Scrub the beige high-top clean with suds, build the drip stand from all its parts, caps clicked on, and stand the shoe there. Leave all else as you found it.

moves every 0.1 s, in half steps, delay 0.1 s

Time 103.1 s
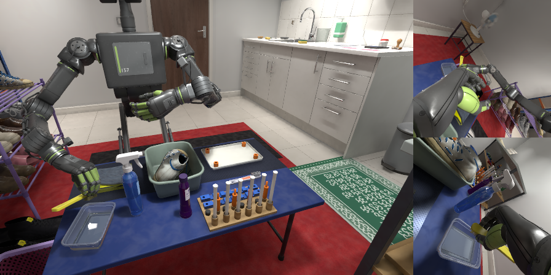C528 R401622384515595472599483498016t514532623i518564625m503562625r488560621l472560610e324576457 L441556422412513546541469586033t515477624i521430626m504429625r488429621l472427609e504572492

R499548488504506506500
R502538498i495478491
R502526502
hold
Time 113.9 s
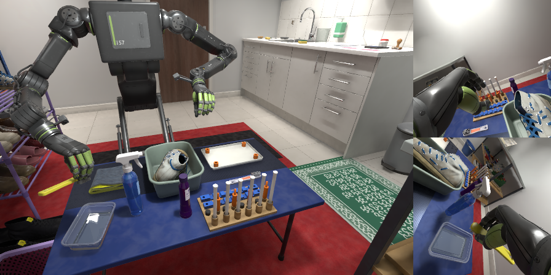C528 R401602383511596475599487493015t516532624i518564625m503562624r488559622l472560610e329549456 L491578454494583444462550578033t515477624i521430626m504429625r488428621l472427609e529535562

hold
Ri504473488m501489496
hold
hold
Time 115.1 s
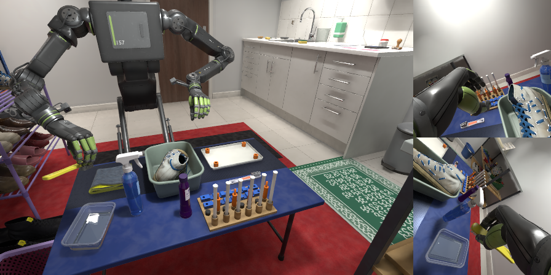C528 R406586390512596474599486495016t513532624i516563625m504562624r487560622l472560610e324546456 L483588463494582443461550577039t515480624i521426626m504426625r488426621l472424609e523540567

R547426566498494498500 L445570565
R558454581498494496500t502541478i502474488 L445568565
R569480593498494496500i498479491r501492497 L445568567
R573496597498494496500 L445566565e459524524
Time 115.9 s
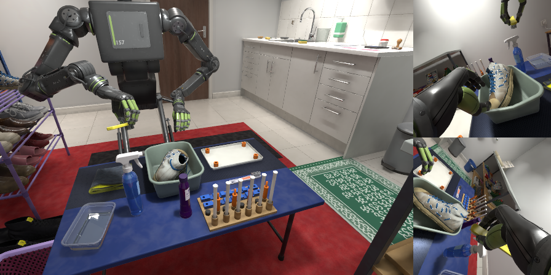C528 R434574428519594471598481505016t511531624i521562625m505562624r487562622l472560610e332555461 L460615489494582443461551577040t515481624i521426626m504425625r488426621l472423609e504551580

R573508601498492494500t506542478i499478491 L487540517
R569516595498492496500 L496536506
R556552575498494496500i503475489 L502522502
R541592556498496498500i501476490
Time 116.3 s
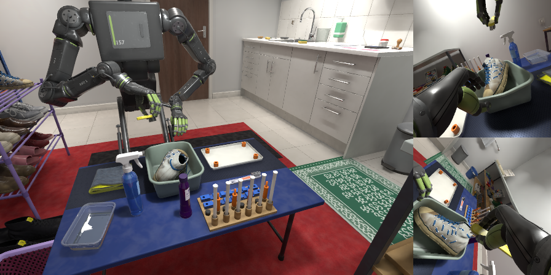C528 R447577446524592470597478510016t512531624i519562625m504562624r487561622l472560610e341561466 L458621491494582443461551577040t515481624i521426626m504425625r488426621l472423609e501553579

R532610546498496498500 L502502502500502500500
R528606541i502475489
R524590533498498498500i500477490 L500502502
R517574527i497480492m500490496
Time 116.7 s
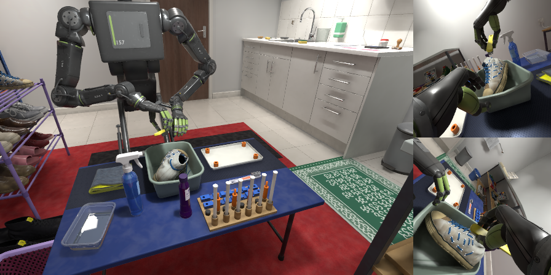C528 R454601456526592470597477512016t512531624i526561625m505562624r488562622l472560610e345569479 L458621491493582443462551578040t515481624i521426626m504425625r488426621l472423609e501553579

R509558516t506542478i494484494
R504544506
R502524502t506541479i498479491
Rt506539480i499477490
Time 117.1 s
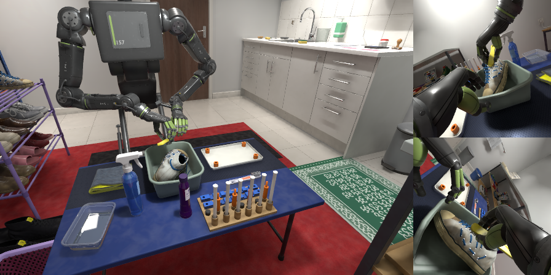C528 R456610458526592470596477512016t513532624i521564626m504563625r487561622l472560610e346570482 L458621491493582443462550578040t515481624i521426626m504425625r488426621l472423609e501553579

hold
Rt505540479
R500504500i497479491 L502506500
R504512498502498504500 L502526490
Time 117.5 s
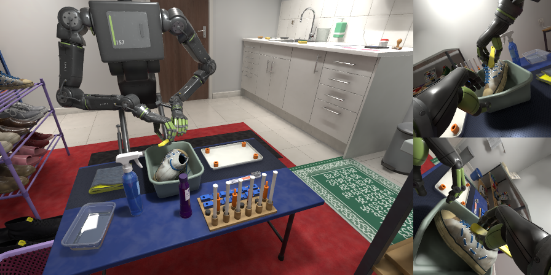C528 R456610458526592470596477512016t514531624i524563625m504562625r487561622l472560610e346570482 L458621491493582443462550578040t515481624i521426626m504425625r488426621l472423609e501553579

R510522496504498508500 L503544480
R512524495506500508500 L501544478
R510522498506500508500 L501536480
R508518498504498506500 L499528484
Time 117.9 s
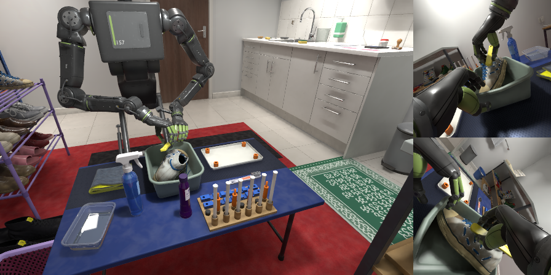C528 R457615456521594474598482512016t514532624i524563625m504562625r487561622l472560610e350569479 L459630486493582443462551577040t515481624i521426626m504425625r488426621l472423609e497558574

R506516498502498504500t506541479 L499522488
R504510498502500502500 L500514494
hold
hold
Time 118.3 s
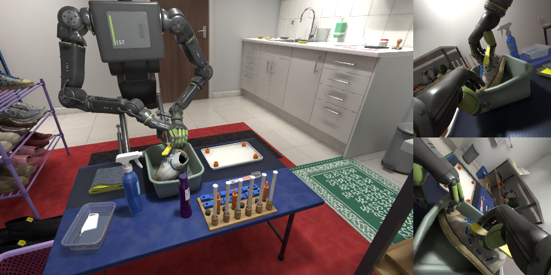C528 R458617456519595476598483512016t515532624i524563625m504562625r487561622l472560610e352569478 L458633484493582443462551577040t515481624i521426626m504425625r488426621l472423609e496560572

hold
Ri496478491 Lt500494500i500507500m500505500r500505500
hold
Lt500494500i500507500m500505500r500505500
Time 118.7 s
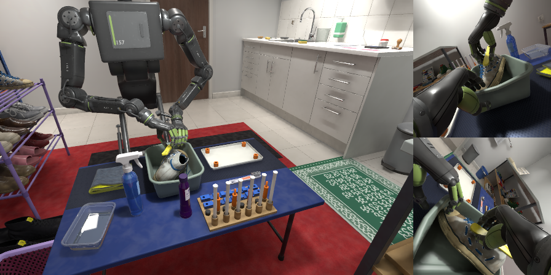C528 R458617456519595476598483512016t515532624i524563625m504562625r487561622l472560610e352569478 L458633484493582443462551578034t515478624i521429626m504428625r488428621l473423609e496560572

Lt500495500i500507500m500505500r500505500
Lt500496500i500507500m500505500r500505500
Lt500496500i500507499m500505500r500505500
Rt506541479i496477490r501492496 Lt500496500i500507499m500505500r500505500
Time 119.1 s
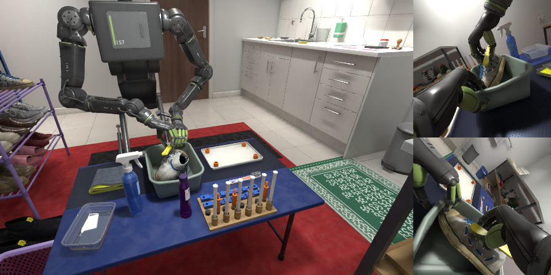C528 R458617456519595476598483512016t515532624i524563625m504562625r487561622l472560610e352569478 L458633484493582443462551578020t515472624i521438626m504434625r488435621l473422609e496560572

Lt500496500i500506500m500505500r500505500
Lt500496500i500505500m500505500r499500500
Lt500496500i500506500m500505500r500499500
Rt506541479r500494497 Lt500496500i500500499m500505500
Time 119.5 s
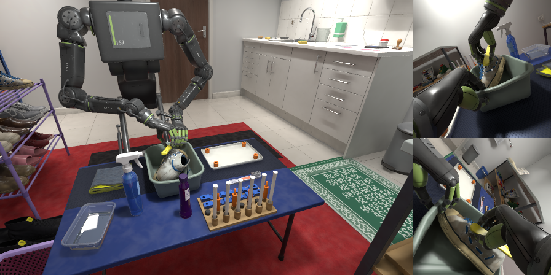C528 R458617456519595476598483512016t515531624i525563625m504562625r488561621l472560610e352569478 L458633484493582443462551578009t515467625i521445626m504440626r487438622l473423609e496560572

Lt500495500i500499499m500501500
Lt500495500i500499499
Lt500495500
Lt500496498i500503499m501504498r500501500
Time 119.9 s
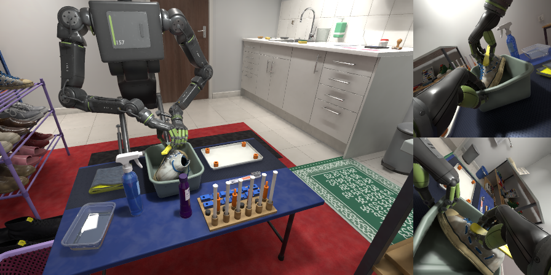C528 R458617456519595476598483512016t515531624i525563625m505562625r487561621l472560610e352569478 L458633484493582443462551578005t515462625i521444625m504441626r488437622l473422609e496560572

Lt501486494i500508497m501507497r500502499l500501500
Lt503477489i499514495m501510496r500504499l500502500
Rt506541478i495476489 Lt503476488i499514494m500510495
Lt503477489m500510495l500503500
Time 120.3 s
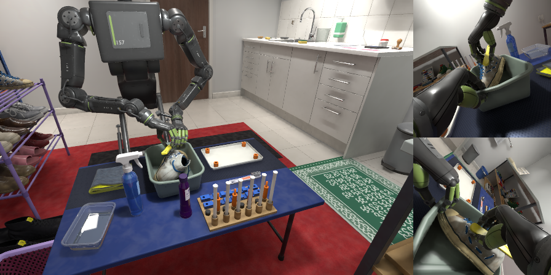C528 R458617456519595476598483512016t515532624i522563625m504562625r487560620l472560610e352569478 L458633484493582443462551578000t515459623i521445625m504442626r488438621l473423609e496560572

Li499514494r500503499
Ri502473489r501498499
Rt503540479i503472488r500499500 Lr500503499l500503500
hold
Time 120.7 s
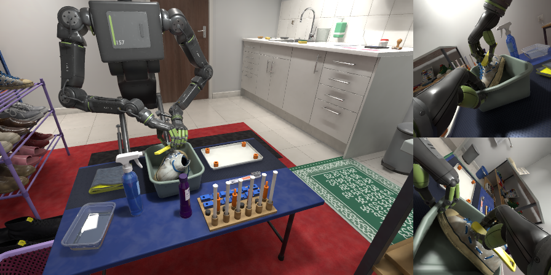C528 R458617456519595476598483512015t518533624i519565625m504562624r488558619l472560610e352569478 L458633484493582443463551578000t515459623i522445625m504442626r487439621l473424609e496560572

R503506516498500504500
R510516542498502510500
R515524561499504512500
R515526565499504512500
